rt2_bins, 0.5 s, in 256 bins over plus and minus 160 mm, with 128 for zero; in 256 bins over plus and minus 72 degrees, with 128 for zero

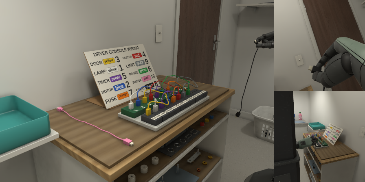R 72 -320 1126, 41 -86 -29, -68 -51 54, 2, tips 20 42 148, 21 72 149, 9 54 76, -13 52 68. Base. Camera 1408 -30 1267, -72 -62 -32, -65 76 0

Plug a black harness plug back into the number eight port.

0 128 128 128 128 128 128 255 128 128 128 128 128 128 128 128 128 128 128 128 128 128 128
